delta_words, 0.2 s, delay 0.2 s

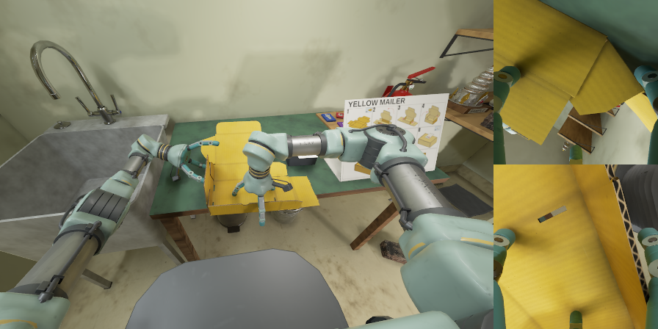R 34 508 354, -1 100 5, -76 2 -64, 142, tips 0 -82 147, 72 42 146, -71 41 147. L -130 436 458, 97 21 -16, -9 84 54, 142, tips 0 80 146, 67 -38 148, -69 -39 147. Base. Head -9 43. Camera 520, 0 69 72, 100 0 0

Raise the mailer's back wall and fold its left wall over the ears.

R right 2 down 15 near 3 tipnear 3 tipright 1 close 9t500505502i498498500m508500502 L right 15 up 22 near 20 tipaway 1 ccw 5 tipleft 1 close 70t500468504i463521502m539522503 B500500500
